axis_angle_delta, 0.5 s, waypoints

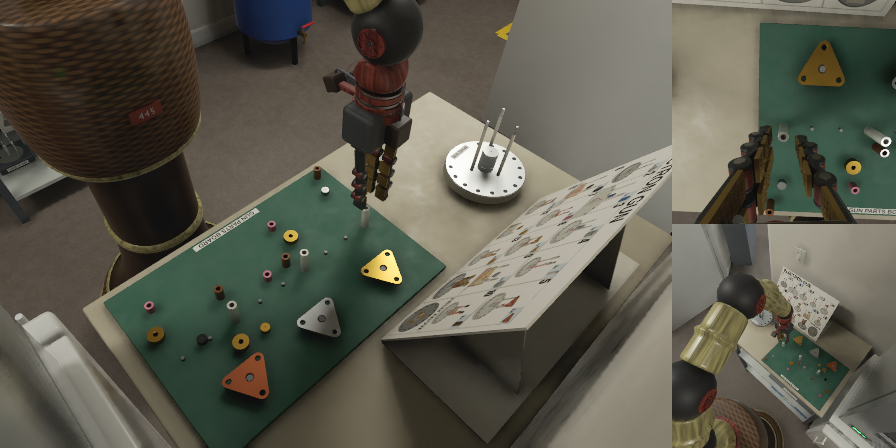R 594 170 96, -1 0 -100, 9 -100 0, 26. Base. Camera 935 -236 666, -45 44 -78, 68 73 2

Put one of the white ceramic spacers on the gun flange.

position: -0.2 0.0 -4.3; rotation: -0.97 -0.24 0.01 0.5
base: 0.0 0.0 0.0
